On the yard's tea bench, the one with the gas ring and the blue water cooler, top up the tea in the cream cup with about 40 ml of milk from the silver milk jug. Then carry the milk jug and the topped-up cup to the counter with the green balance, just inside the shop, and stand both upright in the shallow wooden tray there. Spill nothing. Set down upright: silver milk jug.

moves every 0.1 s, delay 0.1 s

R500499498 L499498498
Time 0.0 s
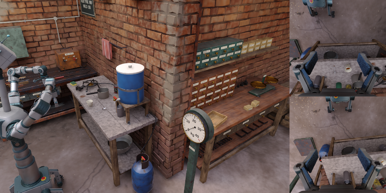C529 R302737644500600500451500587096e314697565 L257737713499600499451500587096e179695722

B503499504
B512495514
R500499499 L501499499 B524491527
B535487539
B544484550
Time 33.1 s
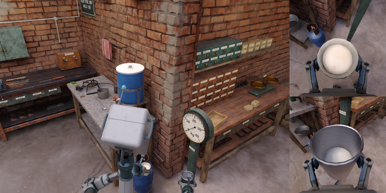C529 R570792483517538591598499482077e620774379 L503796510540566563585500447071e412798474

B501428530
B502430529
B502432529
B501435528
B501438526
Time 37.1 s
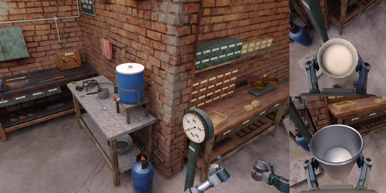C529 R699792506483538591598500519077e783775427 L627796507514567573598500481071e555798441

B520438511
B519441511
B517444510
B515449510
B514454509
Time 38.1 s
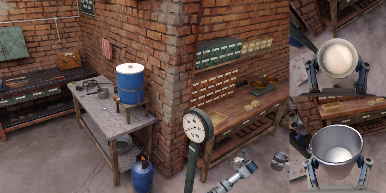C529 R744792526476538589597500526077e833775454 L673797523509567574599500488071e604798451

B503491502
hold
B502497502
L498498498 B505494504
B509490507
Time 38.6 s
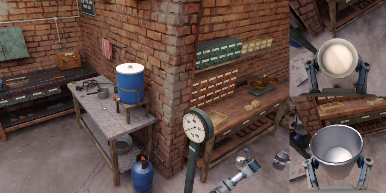C529 R747792528476538589596499527077e837775457 L675797524508567574599500489071e608798452

B513486510
B516481513
B519478515
B522476517
B526473519
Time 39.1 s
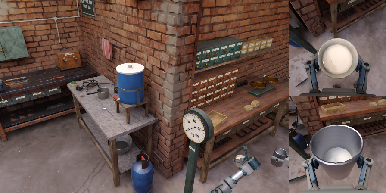C529 R749792537472538588595499530077e843775469 L677797530505567574600500493071e614798456

B529470522
B531467524
B533464526
B536461528
B539458529
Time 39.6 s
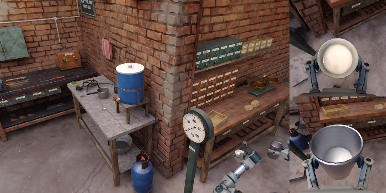C529 R752792557465538586592499538077e851775497 L681797544499567575600500501071e624798464

B541456531
B543454533
B545453534
B546451535
B547450536
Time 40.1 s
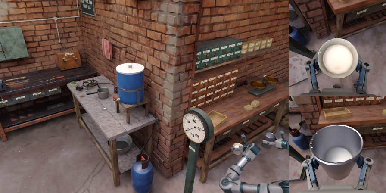C529 R754792585455538581587499549077e859775538 L685796563490566574599500513071e638798478

B549448537
B550448538
B551447539
B551447538
B551446538
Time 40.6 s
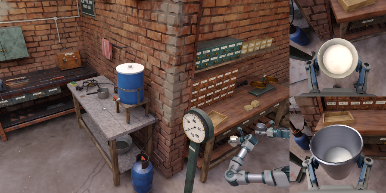C529 R751792619443538573579500561077e862775586 L686797587479567572596500527071e651798495

B551446539
B551446539
B550447538
B549448537
B548450536
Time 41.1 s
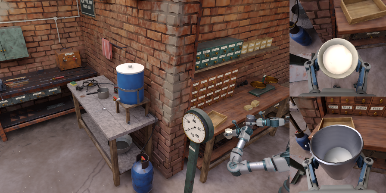C529 R743792652433538564569500572077e858775636 L684797612469567568591500541071e663798515

B547451536
B545452535
B544453533
B542455532
B540458530
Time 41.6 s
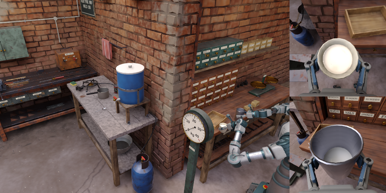C529 R732792682425538555559500581077e847775681 L678797633460567563585500553071e670798535

B538460529
B535462527
B532465525
B529468522
B526471520
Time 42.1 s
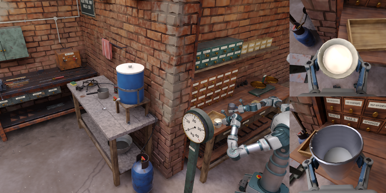C529 R720792704420538546550500587077e834775716 L672797650454567558578500562071e675798551

B524474518
B521478516
B517481514
B514484511
B511488508
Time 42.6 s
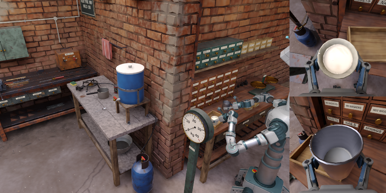C529 R711792717417538541544500590077e825775736 L667797660450567555574500567071e676798561

B507492506
B504496504
hold
hold
hold
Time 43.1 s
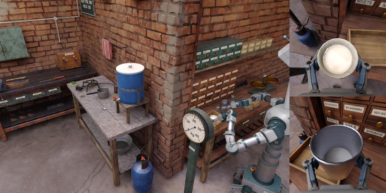C529 R709792720416538539542500591077e821775742 L666797663449567554573500569071e677798564

hold
hold
hold
hold
hold
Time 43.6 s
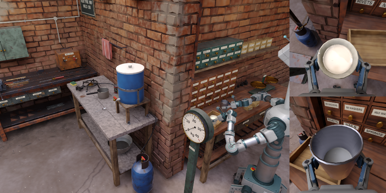C529 R708792720416538539542500591077e822775742 L665797662449567554573500569071e677798565

hold
hold
hold
hold
hold
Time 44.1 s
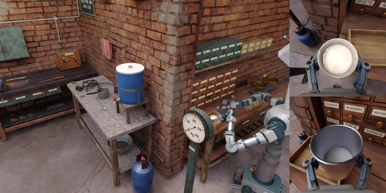C529 R709792720416538539542500591077e822775742 L665797662449567554573500569071e677798565

hold
hold
R496498498500496500500
R491498497500492500500
R486499496500488500500
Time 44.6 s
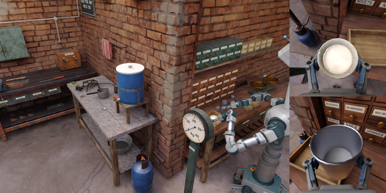C529 R708792720415538537540500592077e822774742 L665797662449567554573500569071e677798564

R483500496500485500500
R481499495500483501500
R481500495500483501500
R483507496499485501500
R486516496500487500500
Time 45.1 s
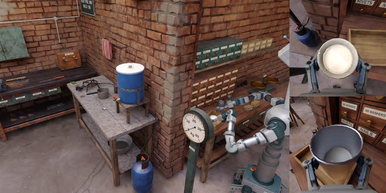C529 R698793718408537513514500599077e822772743 L665797662449567554573500569071e677798564

R492524497500492500500
R498528498500496500500
R501527498
R502522498
R501516498
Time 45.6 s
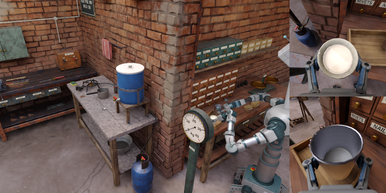C529 R693807718407537500500501600077e821777742 L665797662449567554573500569071e677798564

R501511499
R501505499
hold
hold
hold
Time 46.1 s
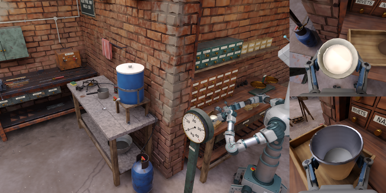C529 R693813718407537500500501600077e820780741 L665797662449567554573500569071e677798564

hold
hold
hold
R501497498
hold
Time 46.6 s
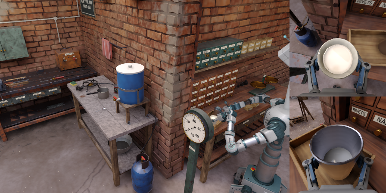C529 R693813718407537500500501600077e820780741 L665797662449567554573500569071e677798564

hold
hold
R500498499
R501500499
R501501499
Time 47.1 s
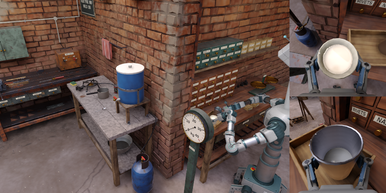C529 R693813718407537500500501600077e820780741 L665797662449567554573500569071e677798564

R501501499
R501500499
R501501499
R501501499
R501497499
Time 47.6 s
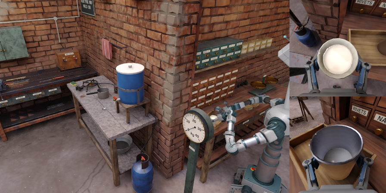C529 R693814718407537500500500600077e820781740 L665797662449567554573500569071e677798564

hold
hold
hold
hold
hold
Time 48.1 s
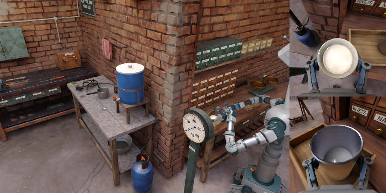C529 R693814718407537500500501600077e820781740 L665797662449567554573500569071e677798564

R500498498500500500519
hold
hold
hold
hold
